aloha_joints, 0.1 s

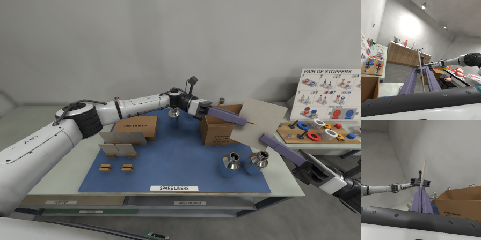R joints -22 64 -3 111 -2 49 -90, 411 -212 1027, 45 86 23, 81 -29 -50, 2. L joints 72 18 -85 68 -11 60 -68, 453 -143 1054, -34 -94 0, -81 30 50, 30. Torso joints 361. Base. Head 9 45. Camera 150 12 1332, 70 11 -71, 15 -99 0
[1.263, 0.310, -1.490, 1.189, -0.191, 1.040, -1.188, 0.23, -0.378, 1.116, -0.045, 1.934, -0.034, 0.863, -1.568, 0.01, 0.361, 0.000, 0.000, 0.000, 0.154, 0.787]

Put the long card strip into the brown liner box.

[1.262, 0.343, -1.482, 1.181, -0.192, 1.081, -1.188, 0.23, -0.377, 1.116, -0.045, 1.935, -0.035, 0.862, -1.568, 0.00, 0.361, 0.000, 0.000, 0.000, 0.153, 0.787]
